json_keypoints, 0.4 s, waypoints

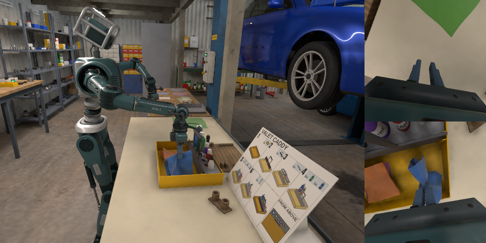R 463 -543 118, 0 -4 -100, 0 -100 4, 4. L 395 223 140, 19 0 -98, 29 -95 6, 22. Base. Camera 306 -1448 588, 17 93 -31, 99 -16 4
{"right": {"points": [463.2, -537.9, 237.5, 463.3, -530.5, 117.1, 463.4, -554.6, 118.0]}, "left": {"points": [371.4, 223.2, 258.1, 400.8, 202.4, 141.7, 388.5, 242.8, 139.1]}, "base": [0.0, 0.0, 0.000]}

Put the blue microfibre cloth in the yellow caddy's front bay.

{"right": {"points": [462.7, -441.9, 184.3, 462.5, -473.5, 67.8, 462.6, -497.4, 77.1]}, "left": {"points": [371.4, 222.9, 257.9, 400.8, 202.2, 141.5, 388.4, 242.5, 138.9]}, "base": [0.0, 0.2, 0.000]}
